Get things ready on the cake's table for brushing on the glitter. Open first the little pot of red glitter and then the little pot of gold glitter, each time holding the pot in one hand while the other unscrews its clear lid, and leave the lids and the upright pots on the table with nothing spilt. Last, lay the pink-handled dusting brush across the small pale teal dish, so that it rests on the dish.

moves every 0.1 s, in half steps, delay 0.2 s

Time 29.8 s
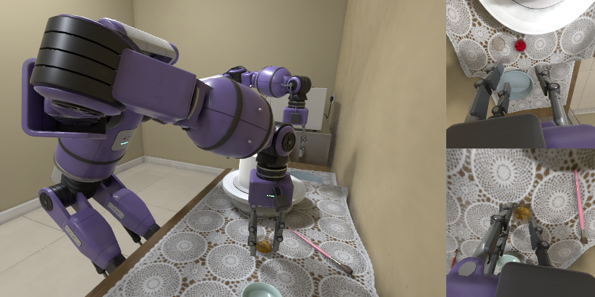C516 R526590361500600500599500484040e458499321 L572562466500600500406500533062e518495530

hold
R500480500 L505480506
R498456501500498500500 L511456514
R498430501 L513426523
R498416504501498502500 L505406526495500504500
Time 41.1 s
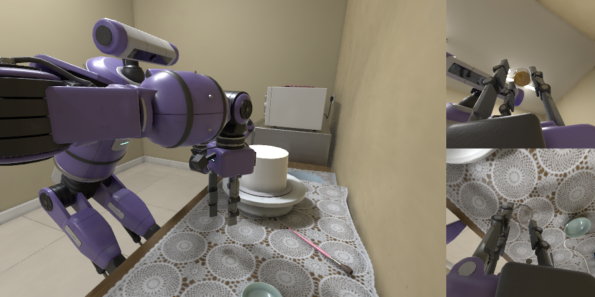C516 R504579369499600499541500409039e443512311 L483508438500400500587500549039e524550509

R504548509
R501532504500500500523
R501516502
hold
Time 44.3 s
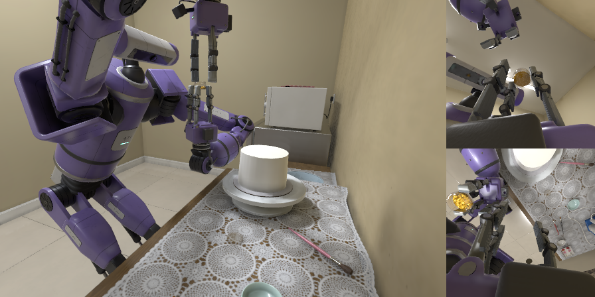C516 R488493412501600500533500406062e459466338 L483508438500400500587500549039e524550509

R460486606
R467522585
R476546558503502500500
R488552527
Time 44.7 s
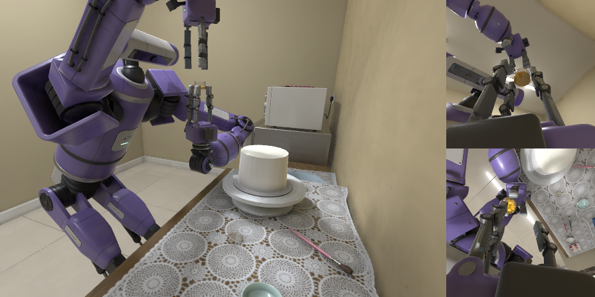C516 R481485432501600499532499405062e465455356 L483508438500400500587500549039e524550509

R498544507503500500465e510514493
R503526500e504508492
R502508499
hold
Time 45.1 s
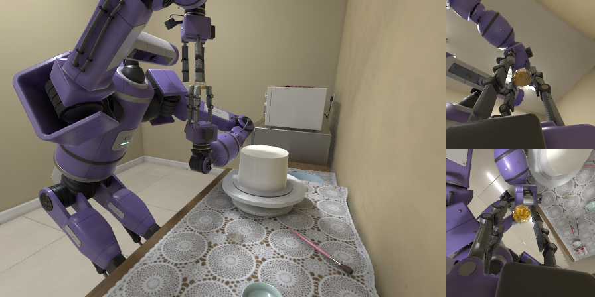C516 R478496440501600500531500405062e468456360 L483508438500400500587500549039e524550509

hold
hold
hold
L500500500500500500500
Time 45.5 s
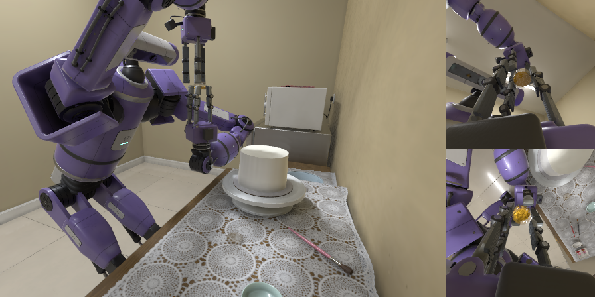C516 R478496440501600500531500405035e468457359 L483508438500400500587500549039e524550509

hold
R500500500500500500492
hold
hold
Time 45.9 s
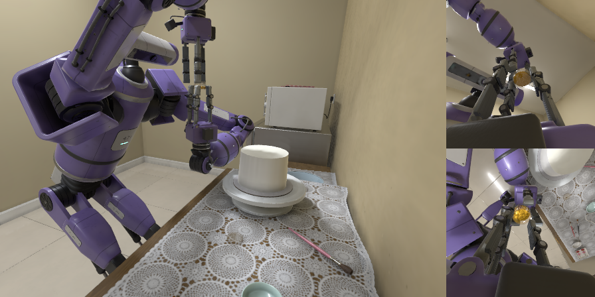C516 R478496440501600500531500405034e468457359 L483508438500400500588500548039e524550509

hold
hold
hold
L500500500500500500523
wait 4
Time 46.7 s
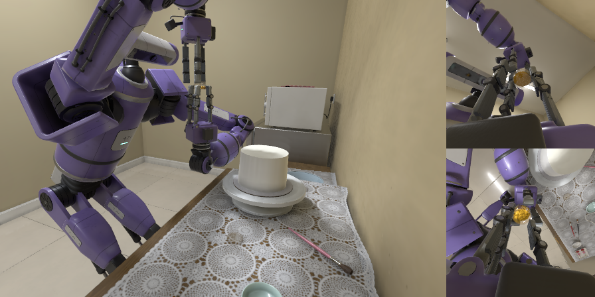C516 R478496440501600500532500405034e468457359 L483508438500400500588500548039e524550509

hold
R500488500
R500466500498502501500
R511456482
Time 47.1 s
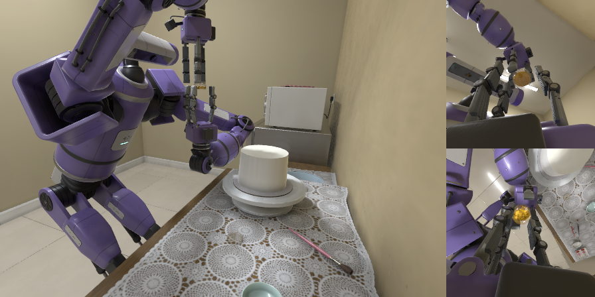C516 R478496440501600500531500405034e468457359 L483508438500400500587500548062e524550509

R531458451e485502474
R548474421501502502500e484516452
R557494404500504500500e486530442
R559514402e487538440
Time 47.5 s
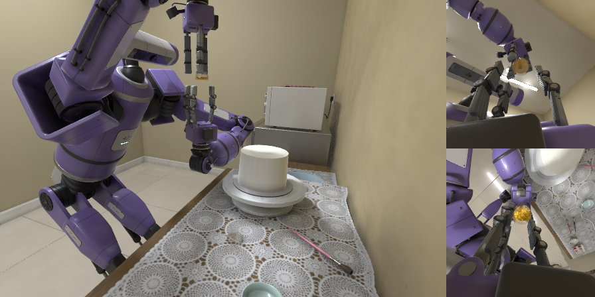C516 R481488435500600500531500405034e466456357 L483508438500400500587500548062e524550509

R557534406497502500500e488544441
R552554413497502500500e489550443
R548572421500504500500e489552446
R545582428e473536448
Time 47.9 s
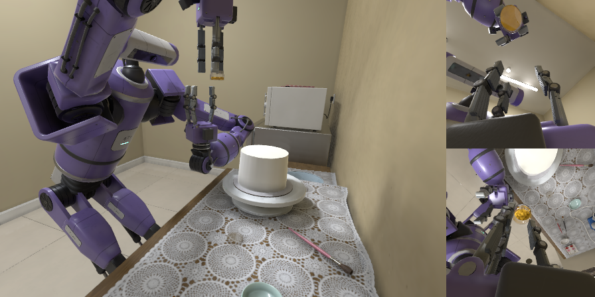C516 R494490414500600500529500404034e463464344 L483508438500400500587500549062e524550509

R539586433499502498500e471534452
R537588437499502498500e481542459
R538592438
R539592435500502500500
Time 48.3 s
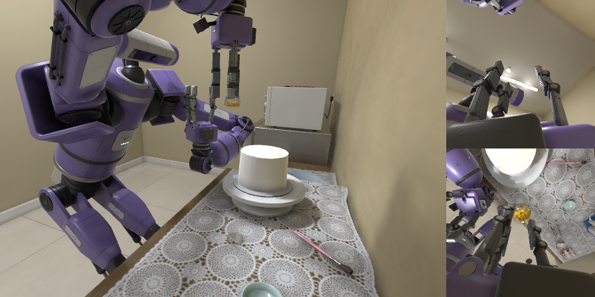C516 R504508397499600500527500404034e459474332 L483508438500400500587500549062e524550509

R539590435499504498500
R537590437e487546472
R537590439499502498500e489540478
R535592441e490542480 L500500500
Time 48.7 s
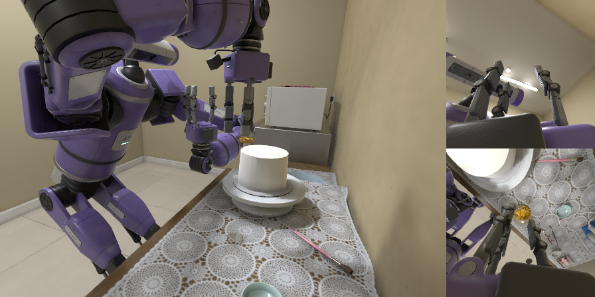C516 R513528383499600500525500403034e456486324 L483508438500400500587500548062e524550509

R533598445500502500500e491544482
R529604455e499552486
R520608467499502498500e502560489
R513610480e501552492
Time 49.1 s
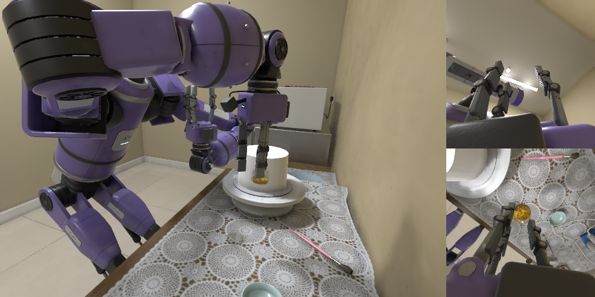C516 R520550369499600500524500403034e454496319 L483508438500400500587500548062e524550509

R507614492
R503600500
R500578503
R498556501
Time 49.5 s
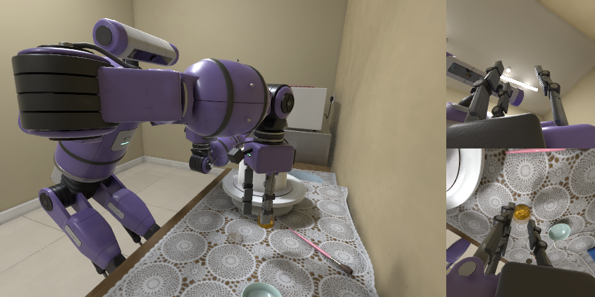C516 R524575364499600499523500403034e454508317 L483508438500400500587500549062e524550509

R498538501
R501522502502500499528
R501510502
hold
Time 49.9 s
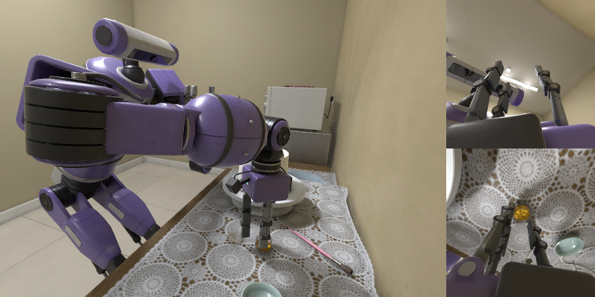C516 R524588364500600499523500403034e455515317 L483508438500400500587500548062e524550509

hold
hold
hold
hold
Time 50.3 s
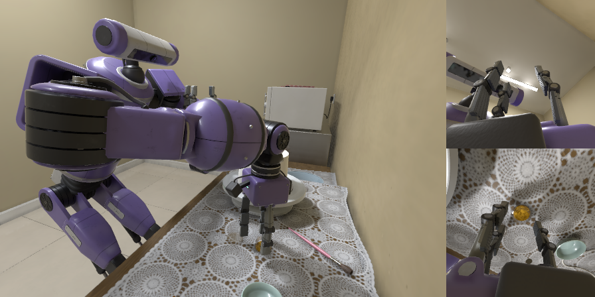C516 R524590364500600500523500403062e455515317 L483508438500400500587500548062e524550509

hold
R499482496500504500500
R500460493500508500472
R509436488500512500500
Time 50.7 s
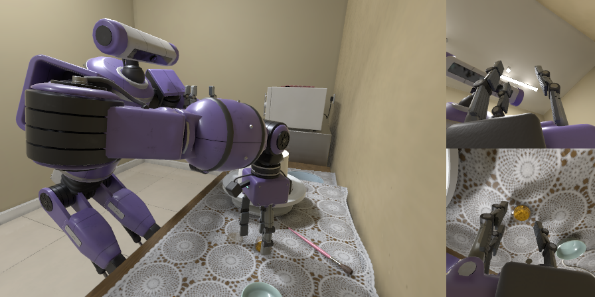C516 R524590364500600500523500403062e455515317 L483508438500400500587500549062e524550509

R521426484498522501500e504464505
R543444487500548500500e523468517
R565472493500572500500e543486530
R582490495498580501500
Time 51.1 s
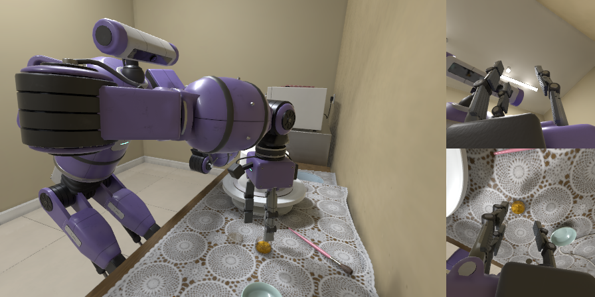C516 R526577362500600500512500401053e455510317 L483508438500400500587500549062e524550509

R590498497498582501500
R592502498499584498500
R590502499498582497500
R578508506499572498500
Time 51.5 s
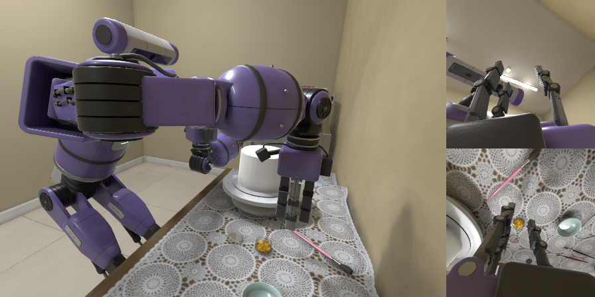C516 R543573360499600500454500411034e467509326 L483508438500400500587500548062e524550508

R559516515499560498500
R528524524498534497500
R502524529498510497500
R493516518
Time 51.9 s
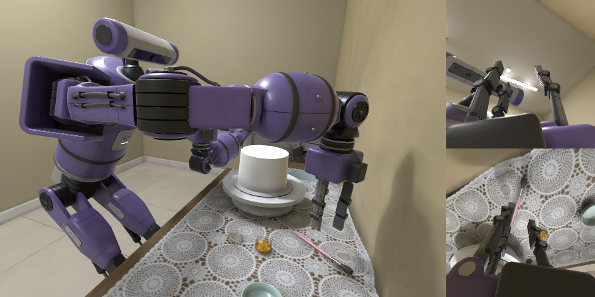C516 R560575362498600501414499449034e479511339 L483508438500400500587500549062e524550508

hold
R500502500
hold
R500504500
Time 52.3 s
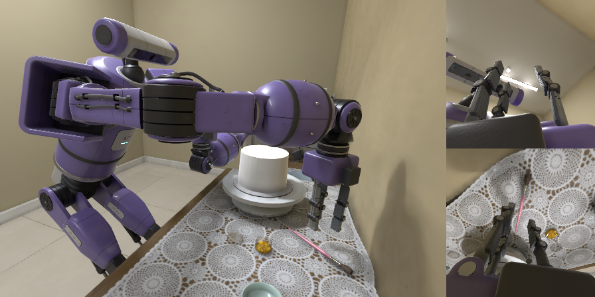C516 R560578366500600499411500454034e480513340 L483508438500400500587500549062e524550509

R500522500
R502544499
R502554499
R500552500502498499500
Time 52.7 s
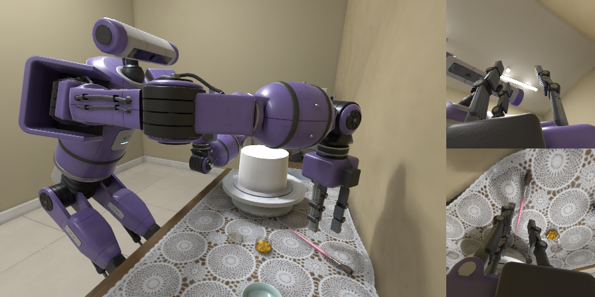C516 R560580366500600500412500453034e480514340 L483508438500400500587500548062e524550509

R500546500
R500540500500500500466
R501524502
hold
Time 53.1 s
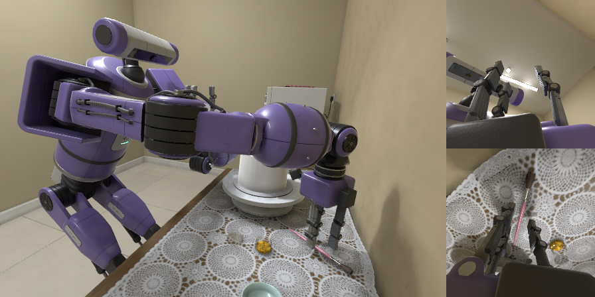C516 R560591366500600500412500452034e480520340 L483508438500400500587500548062e524550509

hold
hold
hold
hold
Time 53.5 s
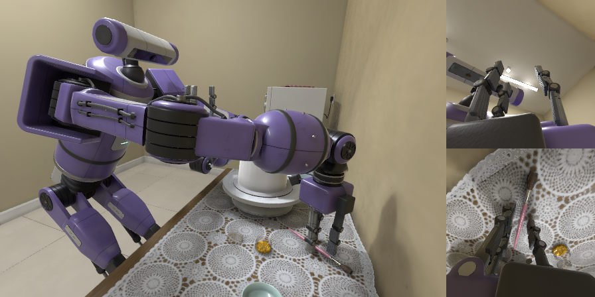C516 R560594366500600500412500453025e480521341 L483508438500400500587500548062e524550509

hold
hold
hold
R500478500
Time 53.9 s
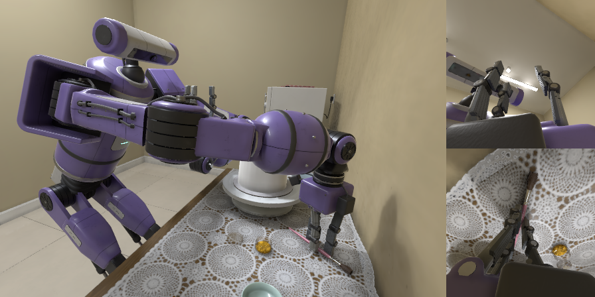C516 R560594366500600500412500453007e480521341 L483508438500400500587500548062e524550509

R498454497
R488428487
R472416473
R450428450e450454445
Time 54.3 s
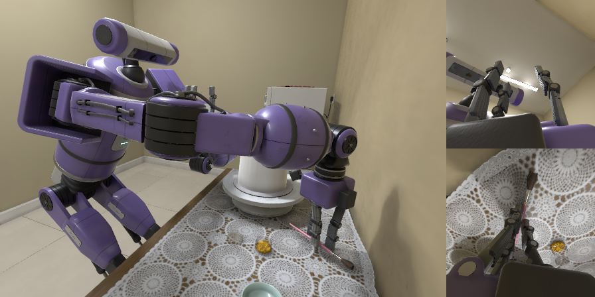C516 R560589365500600500412500453007e480519340 L483508438500400500587500548062e524550509

R428454429e432464431
R418476419
R414490417
R413502418
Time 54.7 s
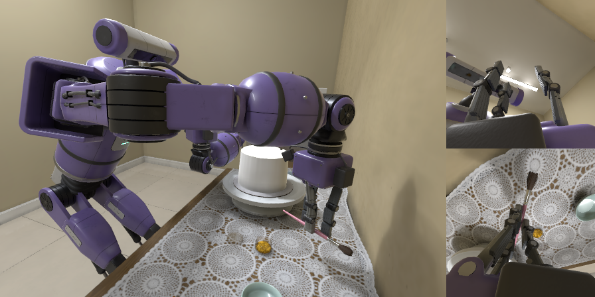C516 R550574355501600500412501453007e469510328 L483508438500400500587500549062e524550509

R414510417
R418516419
R424520427
R447528450
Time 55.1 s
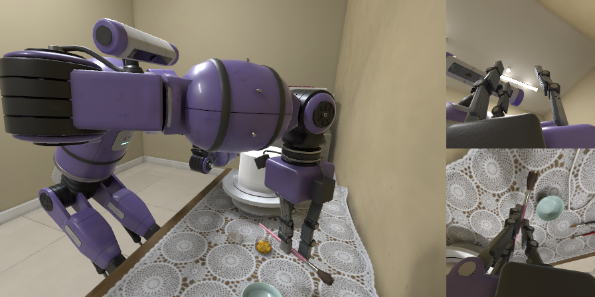C516 R531574337501600500412501453007e449508314 L483508438500400500587500548062e524550509

R472532473e476500491
R490520490
R499506496
hold
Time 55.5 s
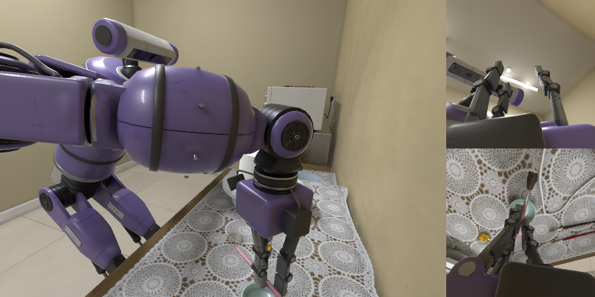C516 R519580325500600500412500453007e437508309 L482508438500400500587500549062e524550509

R500500500
hold
R500512503
R500524503
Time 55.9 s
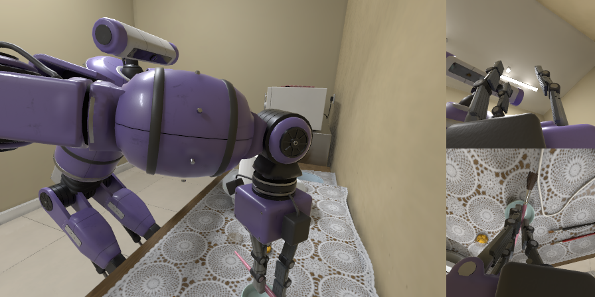C516 R518580325500600500412500453007e436508309 L483508438500400500587500548062e524550509

R500526503
R500522503
R500520503
R501516502499500498515
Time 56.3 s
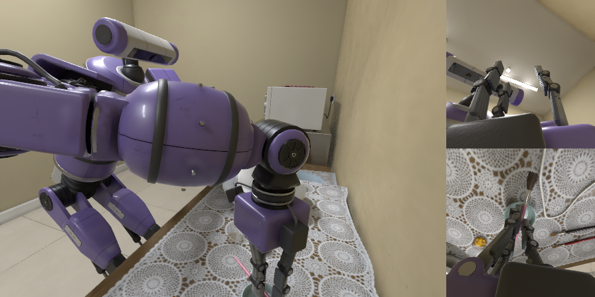C516 R518585325500600500412500453007e437509309 L483508438500400500587500549062e524550509

hold
R500502500
hold
hold
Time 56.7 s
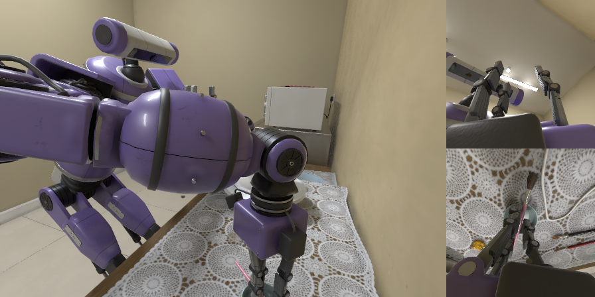C516 R518588326500600500412500453016e437511309 L483508438500400500587500549062e524550509

hold
hold
hold
R500482500
